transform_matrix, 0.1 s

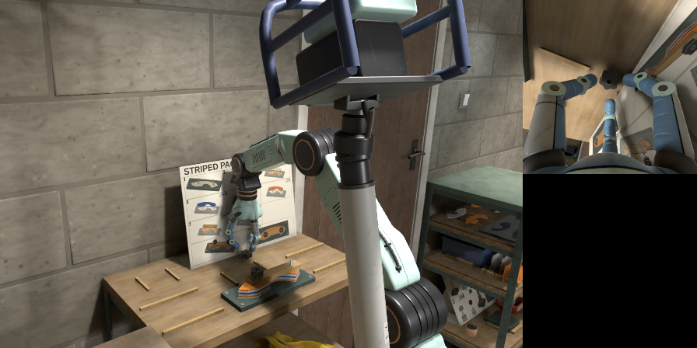R 534 -146 898, -1 0 -100, 97 -26 -1, 43, tips 0 -29 146, 26 15 147, -26 15 146. Base. Camera -340 767 1480, 64 -72 -27, -74 -67 2
matrix: 0.259 0.966 -0.010 0.534 0.966 -0.259 0.001 -0.146 -0.002 -0.010 -1.000 0.898; gripper: 0.043; thumb: 0.000 -0.029 0.146; index: 0.026 0.015 0.147; middle: -0.026 0.015 0.146
base: 0.000 0.000 0.000

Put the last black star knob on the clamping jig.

matrix: 0.233 0.972 -0.010 0.534 0.972 -0.233 0.001 -0.146 -0.002 -0.010 -1.000 0.890; thumb: 0.000 -0.030 0.147; index: 0.026 0.015 0.146
